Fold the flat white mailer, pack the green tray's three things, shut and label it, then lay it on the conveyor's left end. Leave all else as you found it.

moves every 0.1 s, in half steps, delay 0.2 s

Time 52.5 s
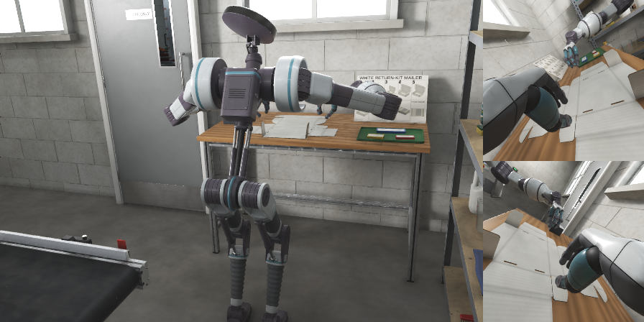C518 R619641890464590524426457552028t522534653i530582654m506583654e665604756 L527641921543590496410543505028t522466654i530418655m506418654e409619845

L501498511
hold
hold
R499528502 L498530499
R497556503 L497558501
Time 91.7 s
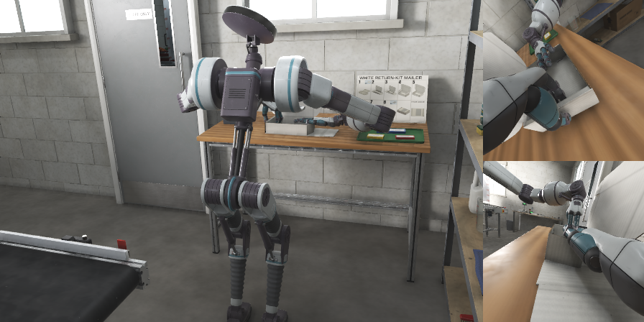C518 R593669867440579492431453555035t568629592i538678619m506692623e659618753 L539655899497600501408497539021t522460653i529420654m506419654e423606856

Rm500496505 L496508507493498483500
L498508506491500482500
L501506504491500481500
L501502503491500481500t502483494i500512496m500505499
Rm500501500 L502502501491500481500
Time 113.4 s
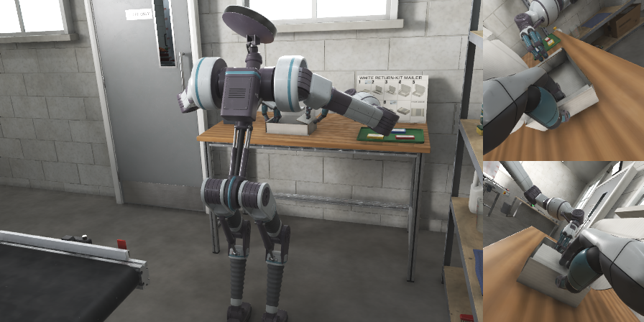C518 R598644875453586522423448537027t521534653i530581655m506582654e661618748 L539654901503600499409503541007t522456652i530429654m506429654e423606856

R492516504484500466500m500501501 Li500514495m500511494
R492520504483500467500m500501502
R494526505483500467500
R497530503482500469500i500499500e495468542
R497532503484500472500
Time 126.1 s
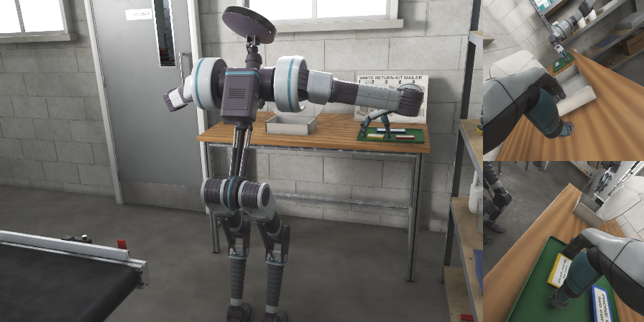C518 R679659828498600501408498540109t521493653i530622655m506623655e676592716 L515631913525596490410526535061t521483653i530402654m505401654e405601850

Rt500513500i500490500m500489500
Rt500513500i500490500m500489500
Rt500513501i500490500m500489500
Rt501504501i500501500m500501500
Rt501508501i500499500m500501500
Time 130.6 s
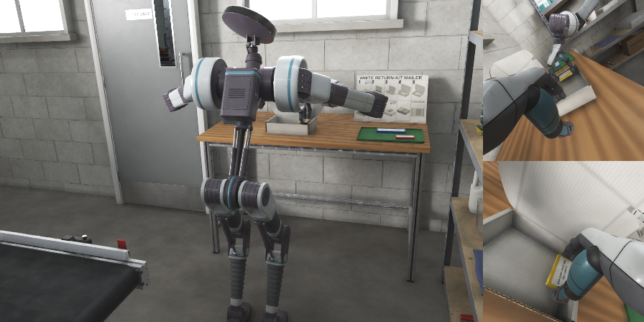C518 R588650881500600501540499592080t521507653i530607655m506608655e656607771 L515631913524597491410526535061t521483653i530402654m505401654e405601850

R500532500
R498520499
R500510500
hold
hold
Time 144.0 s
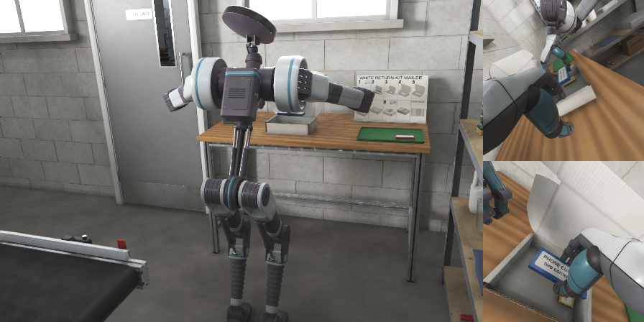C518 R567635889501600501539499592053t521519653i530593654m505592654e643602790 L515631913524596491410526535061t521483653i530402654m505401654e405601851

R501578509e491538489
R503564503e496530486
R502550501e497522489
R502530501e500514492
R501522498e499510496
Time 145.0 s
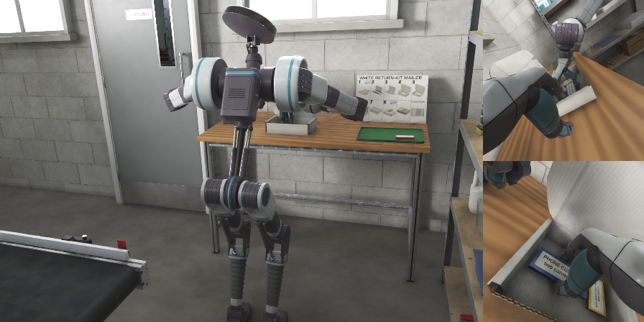C518 R563658894501600502539498592053t521519653i530593654m505592654e638613790 L515631913525596491410526535061t521483653i530402654m505401654e405601850

R500498500t500503500i500499500m500499500
R500496500t500499500i500501500m500501500
hold
R500498500t500499500i500501500m500501500
R500494500t500499500i500501500m500501500
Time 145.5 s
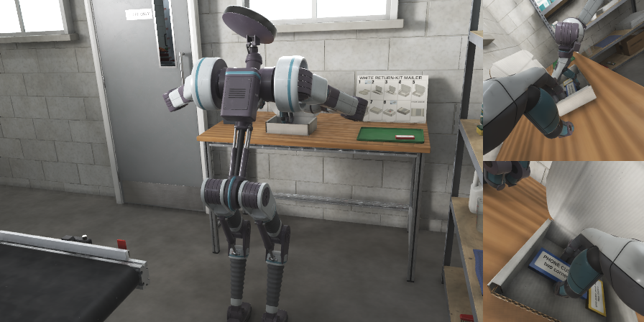C518 R563658894501600502540498592055t521518653i530594654m506594655e638613790 L515631913525596491410526535061t521483653i530402654m505401654e405601850

R500480500t500497500i500503500m500503500
R500462500t500493500i500507500m500508500
R501442498t500495500
R499428496t500498500e507464513
R496426492t500501500i500502500e506458514
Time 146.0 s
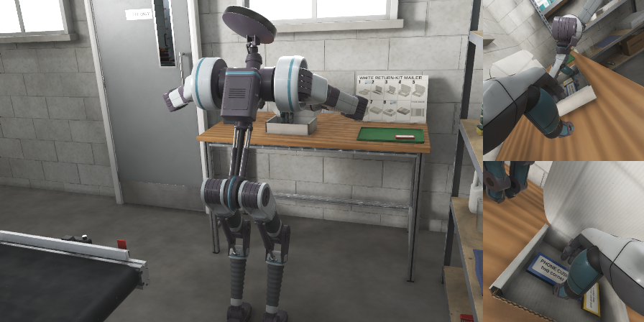C518 R563652894501600502540498592066t521513653i530599654m506599655e638612791 L515631913525596490410526535061t521483653i530402654m505401654e405601850

R495430490
R498458493
hold
hold
hold
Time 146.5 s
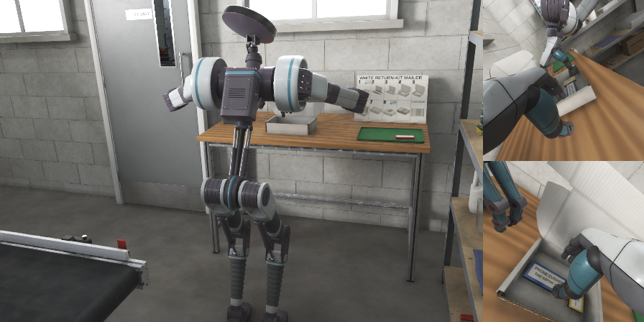C518 R562636892500600502540498592069t521513653i530602654m506602655e639603794 L515631913525596491410526535061t521483653i530402654m505401654e405601850

hold
hold
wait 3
R525498487500492500500t500497500i500503500m500504500
R553496471500484500500t500494500i500507500m500507500
R578494457500480500500t500491500i500510500m500510500e570486423
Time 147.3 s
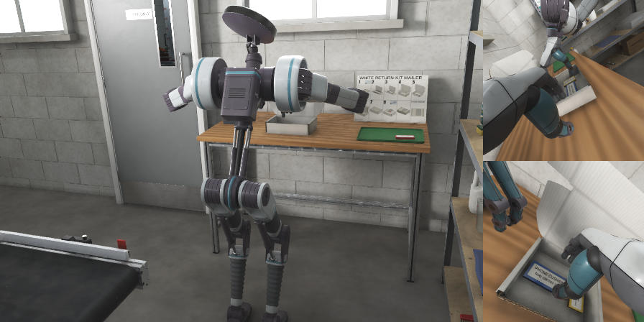C518 R562636892501600502539498592069t521513653i530602654m506602655e641603792 L515631913525596490410526535061t521483653i530402654m505401654e405601850

R589492450500476500500t500489500i500511500m500511500e579480407
R596490448499474502500t500488500i500511500m500511500e579478395
R596492448499472502500t500488500i500510500m500511500e573478389
R596492448499472502500t501489500i500507501m500511500e564474388 L499500502
R596492448499474502500t501491499i500506500m500510500e556472390
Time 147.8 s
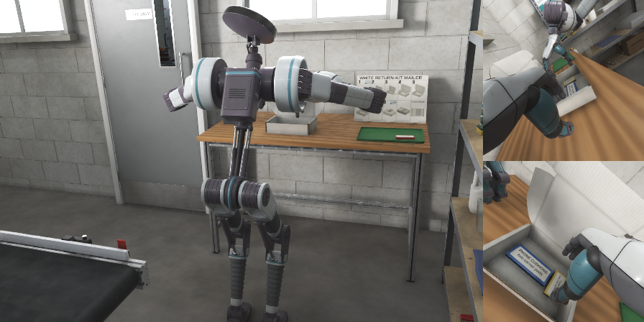C518 R582635881501600502521497598095t521500653i530616655m506616655e657600773 L515631913525596491410526535061t521483653i530402654m505401654e405601850

R598494449499474502500i500504500e547470391
R599498451499472502500i500504499e540470393
R599504451499472502500
R598508453499472502500
R600508454499470502500
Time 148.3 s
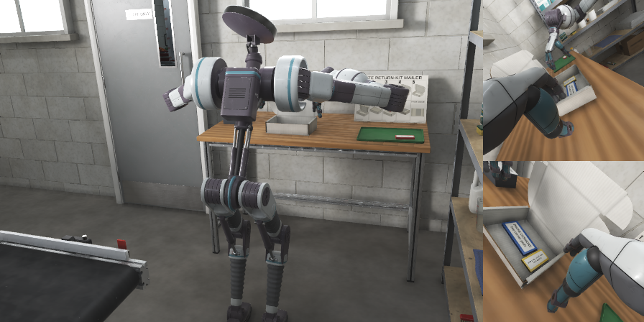C518 R608633867500600503495498600119t522487652i530627654m505629655e672592743 L515631913525596491410526535061t521483653i530402654m505401654e406601850

R600508454500470500500
R600510456500472500500
R600510456497472501500e507478444
R600510454497472501500e505480451
R600508456499472502500e502486459
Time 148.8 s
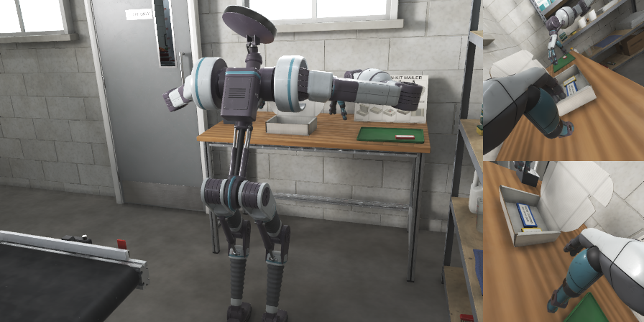C518 R635635854500600503467497594119t522487652i530628654m506629655e677586720 L515631913525596491410526535061t521483653i530402654m505401654e406601850

R598510455500470500500e501492471
R598510453498470499500e500494479
R598512453498472499500
R598510455498472499500
R598510455498470499500
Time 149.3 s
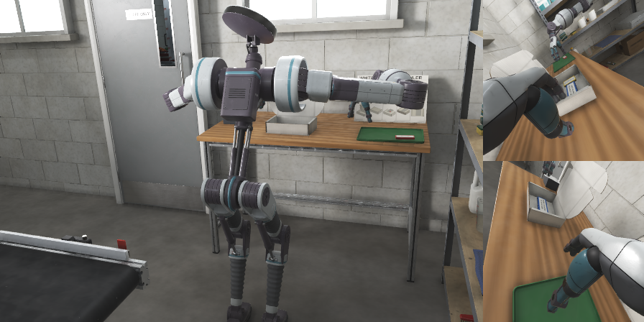C518 R662638842499600502442497582119t522487652i530628654m506629655e678583710 L515631913525596491410526535061t521483653i530402654m505401654e406601850

R598510455498470499500
R598512455496472499500e500504521
R598512455496472499500e501504532
R597510457498470499500e500508542
R593510458496472499500e498506546
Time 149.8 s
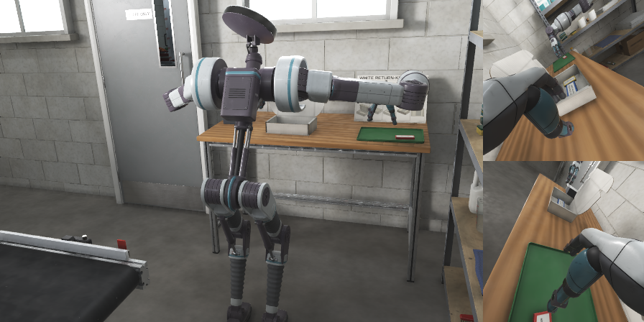C518 R689640829498600502422497563119t522487652i530628654m506629655e678584710 L515631913524596491410526535061t521483653i530402654m505401654e406601851

R575508467497478497500
R553508477497484497500
R527504487497490497500
hold
hold
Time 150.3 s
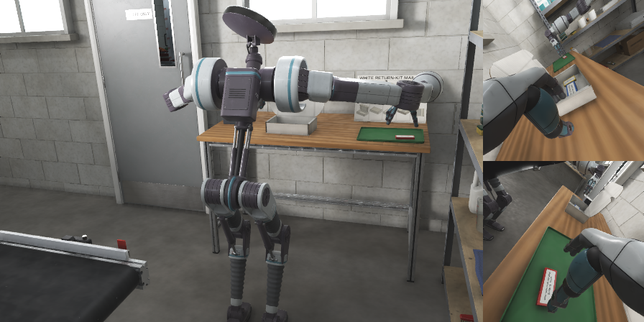C518 R711642819497600503410496544119t522487652i530628654m506629655e677585720 L515631913524597491410526535061t521483653i530402654m505401654e406601851

hold
R503518497498490499500
R507536492498478499500
R509548492500476500500
R509548492500480500500
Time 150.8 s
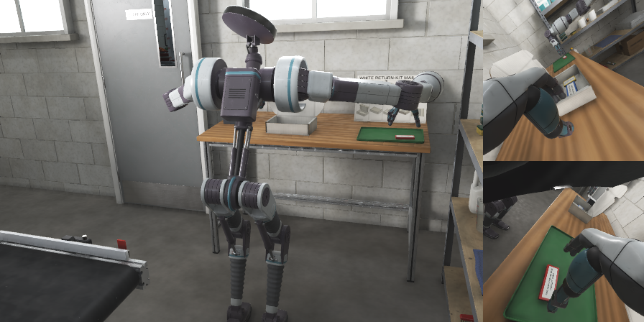C518 R712644818498600501408498539119t522487652i530628654m506629655e677586722 L515631913525596491410526535061t521483653i530402654m505401654e406601851

R504548495498488499500
R501544498
R500534500
R500522500
hold
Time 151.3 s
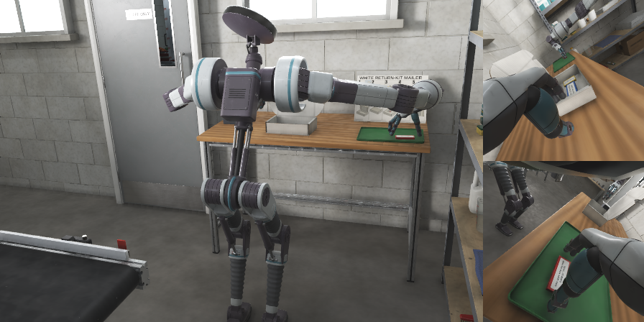C518 R714657817497600501403497525119t522487652i530628654m506629655e675591729 L515631913524597491410526535061t521483653i530402654m505401654e406601851

hold
Rt500505501i500498500m500499499
R500500500t500509501i500495500m500495499
Rt500512501i500492500m500492500
Rt500513501i500491500m500490501
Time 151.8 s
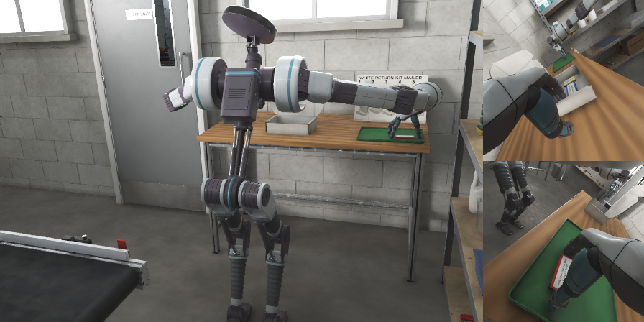C518 R714659817498600500403498525119t522488652i530626655m506629654e675592729 L515631913525596491410526535061t521483653i530402654m505401654e406601851

Rt500513500i500490500m500489500
Rt500513500i500490500m500489500
Rt500512500i500489500m500489500
Rt500505500i500499500m500500501
Rt500508501i500498501m500501500
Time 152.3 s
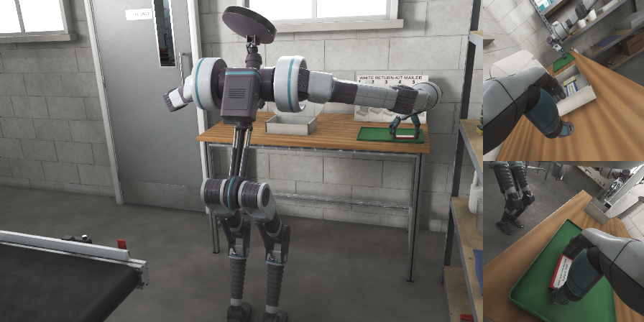C518 R714659817498600500403498525090t522502653i530613654m506613654e675592729 L515631913525596491410526535061t521483653i530402654m505401654e406601851

Rt500513501i500496501m500499500
Rt500514501i499492501
Rm500496500
hold
R500502500
R500492500i500493500
R500480500
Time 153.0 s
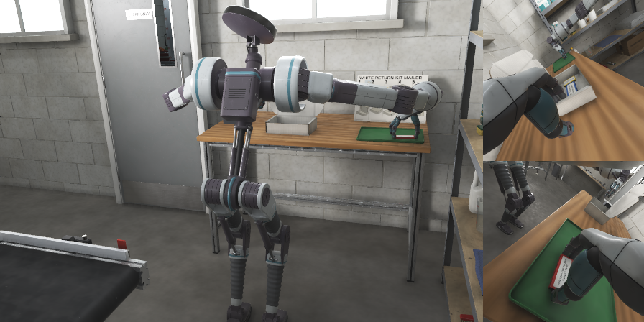C518 R714659817499600500403499525090t521503653i530613655m505614655e675592729 L515631913525596491410526535061t521483653i530402654m505401654e406601851

R500462500502504501500
R500448500500512500500e507472477
R501438498500522500500
R498436499502528501500
R498460499501520503500
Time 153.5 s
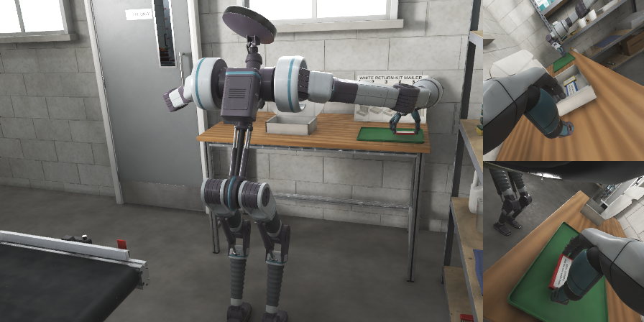C518 R714651817498600500404498529089t521504653i530613654m505614655e676589726 L515631913525596490410526535061t521483653i530402654m505401654e406601851

hold
hold
R502502501500500500500
R496500501
R474496511
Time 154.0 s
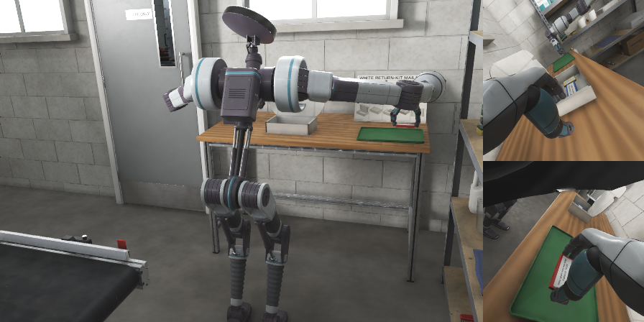C518 R714643817498600501409497542089t521504653i530613654m505614655e677585720 L515631913525596491410526535061t521483653i530402654m505401654e406601850

R449494524
R424492537
R408492545
R403490547e501498498
R402490547e501498504
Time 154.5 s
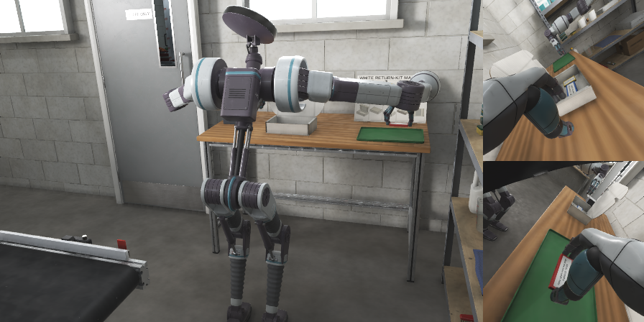C518 R704642822498600501409498542089t521504653i530613654m505614655e677586718 L515631913524596491410526535061t521483653i530402654m505401654e406601851

R402488547501498503500e499502510
R402490547
R402490547
R402490547
R402488547e497506530
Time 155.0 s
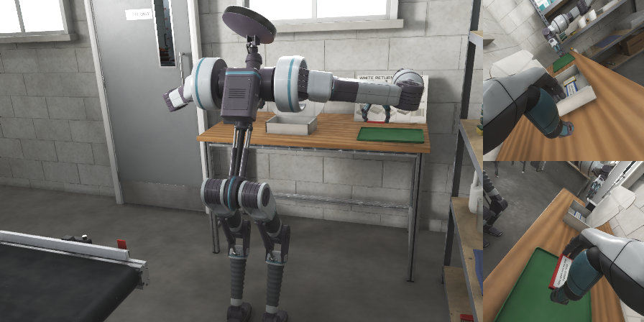C518 R677639834499600501409498542089t521504653i530613654m505614655e677586720 L515631913524596490410526535061t521483653i530402654m505401654e406601851

R402490547500498500500e495506536
R402490547e493510542
R402490547e492510546
R402490547e491510550
R403490547e488512551
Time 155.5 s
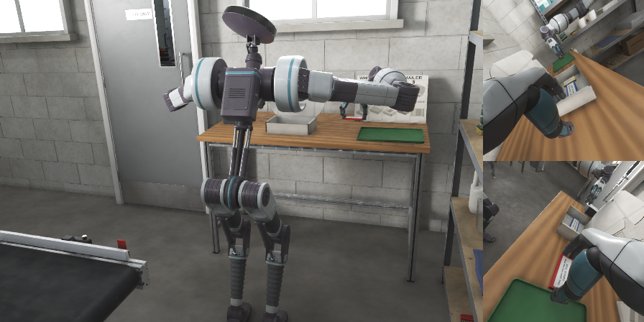C518 R650636847499600500409499541089t521504653i530613654m505614655e676589729 L515631913524596491410526535061t521483653i530402654m505401654e406601851

R402490545e486514552
R401490542501498503500e484510558
R400496540e483510555
R398498537
R397498533
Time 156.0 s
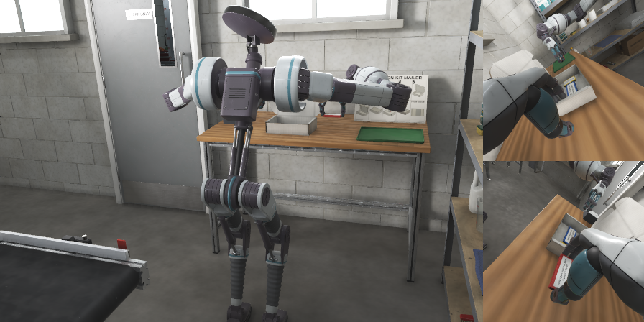C518 R623634859498600500409499540089t521504653i530613654m505614655e672592744 L515631913524597490410526535061t521483653i530402654m505401654e406601851

R396500530
R396500530e476508557
R396500530e473504561
R396500530e468506563
R396502530502498501500e463510564
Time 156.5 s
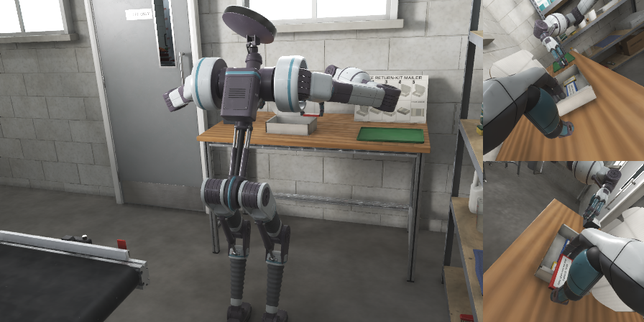C518 R594634868498600500408498540089t521504653i530613654m505614655e665595760 L515631913524597490410526535061t521483653i530402654m505401654e406601851

R401504530e461510563
R408512528e461512557
R431536520
R457562512
R482578505
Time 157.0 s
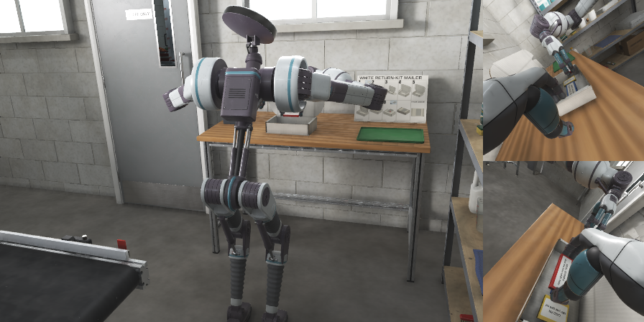C518 R564636877498600500408498539089t521504653i530613654m505614655e653598780 L515631913524596490410526535061t521483653i530402654m505401654e406601851

R496580501
R501566498e497526491
R500548500
R502530501
R500522500
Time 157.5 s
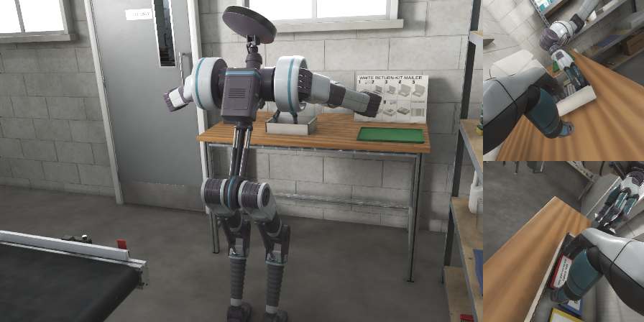C518 R561655878498600501408498539089t521504653i530613654m505614655e651607779 L515631913524597491410526535061t521483653i530402654m505401654e406601851

R500510500
hold
hold
Rt500509501i500494501m500497500
Rt500503500i500498500m500499500
R500498500t500499500i500501500m500501500
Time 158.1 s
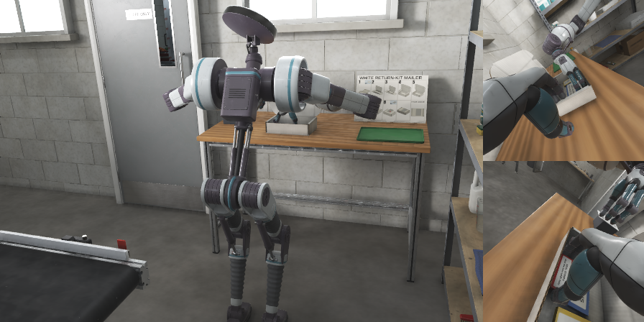C518 R561659878498600501408498539089t521504653i530613654m505614655e650608778 L515631913524596491410526535061t521483653i530402654m505401654e406601851

hold
Ri500501500m500501500
Rt500499500i500501500m500501500
Rt500497500i500503500m500503500
Rt500493500i500506500m500507500
Ri500505500m500506500
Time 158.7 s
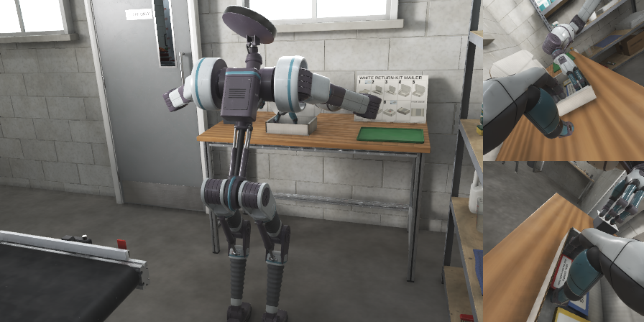C518 R561658878498600501408498539094t521501653i530615654m505616655e650608778 L515631913524596491410526535061t521483653i530402654m505401654e406601851

Rt500497500i500502500m500502500
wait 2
R500498500
R500496500
R500494500
R500482500
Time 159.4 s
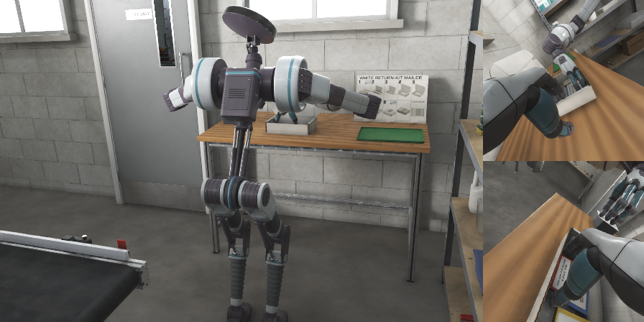C518 R561658878498600501408498539105t521495653i530620654m505621655e650608778 L515631913525596491410526535061t521483653i530402654m505401654e406601851

R500464500
R500442500
R500428500e508464509
R500422500e507458513
R500430500e505466510
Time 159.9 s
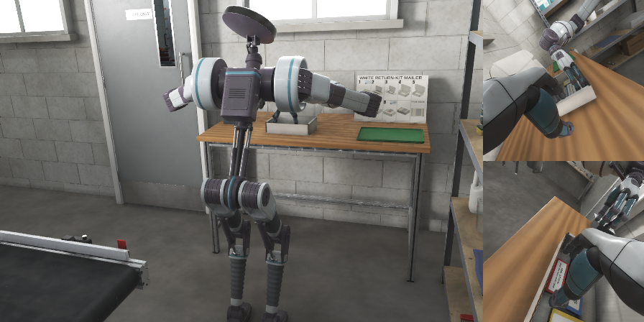C518 R560650878498600501408498539105t521495653i530620654m505621655e651605779 L515631913525596490410526535061t521483653i530402654m505401654e406601851

R500460500
R500486500
hold
R502500501
hold
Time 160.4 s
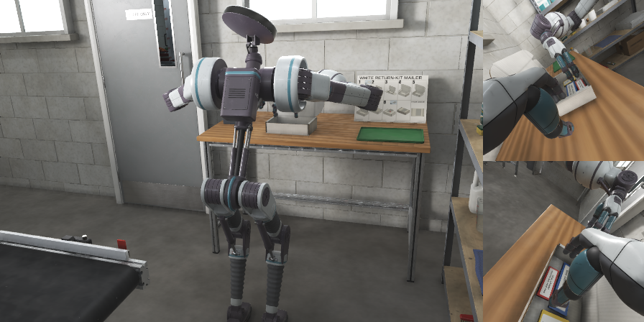C518 R560636878498600501408498539105t521495653i530620654m505621655e652598781 L515631913525596490410526535061t521483653i530402654m505401654e406601851

hold
R526496498506496502500t500505500i500496500m500497499 L506498500505504497500
R556492496511490504500t500508500i500492500m500494499 L513496500508510494500
R581486496517486507500t500511500i500490500m500491500 L519492500511514491500
R594484496520484508500t500511500i500489500m500490500e537506436 L521492500514516488500
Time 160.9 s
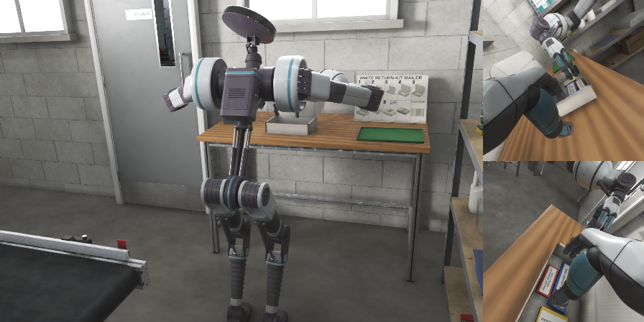C518 R564636878497600504407496537100t521498653i530618654m505619654e653598780 L515631913526596492411527538061t521483653i530402654m505401654e406601851

R600486496522484509500t500511500i500489500m500489500e535506434 L521492500516516488500
R602484496524482510500t500511500i500494500m500489500e527510439 L521492500516516488500
R602484494522482509500t500504500i500495500m500495500e522510444 L522492503516518488500
R602484496522482509500t500503500i500496500m500495500e519506452 L522494503514518488500
R601486498522482509500i500497500m500499500 L522494503514516488500
